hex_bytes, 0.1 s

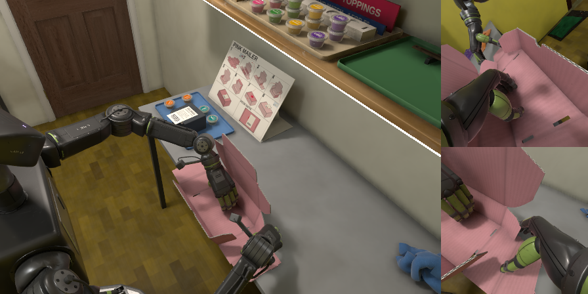R 113 942 575, -26 92 29, 75 1 66, 94, tips 15 -7 124, 21 103 125, 4 101 125, -13 102 121, -28 100 104. L 2 957 742, 12 99 4, -44 2 90, 45, tips 14 -16 124, 21 -76 125, 4 -76 125, -13 -77 122, -28 -79 109. Base. Camera 1775, 0 68 73, 100 0 0

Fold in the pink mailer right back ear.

88A7A883F7557D985C0628008008008047F87F38008008008008008008008008008058047FC800800800B2A800800800800800800800800800800800800800800800800800800
